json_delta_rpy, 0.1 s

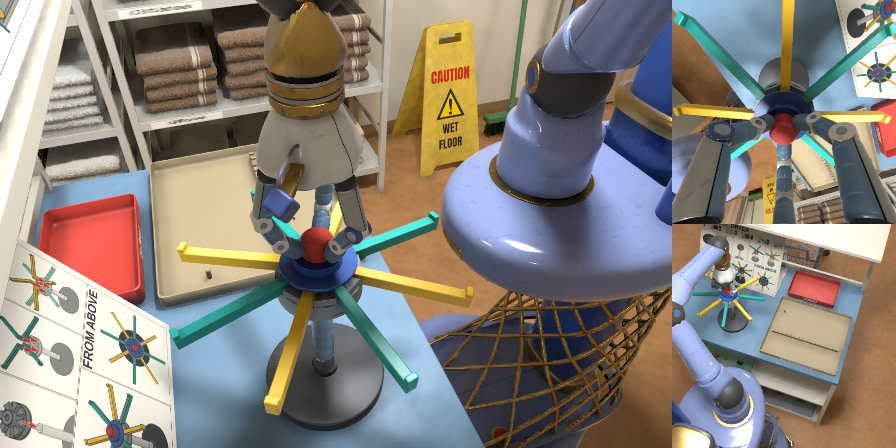R 481 177 240, 0 0 -100, 51 -86 0, 25, tips 0 -21 146, 18 10 146, -17 11 146. Base. Camera 574 536 585, -23 -72 -66, -95 32 -2

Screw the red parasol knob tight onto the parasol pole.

{"arm": {"position": {"x": 0.2, "y": -0.4, "z": -0.1}, "rotation": {"roll": -0.2, "pitch": 0.1, "yaw": -12.1}, "grip": 0.07, "index": {"index_x": -0.6, "index_y": 1.1, "index_z": -0.3}}}
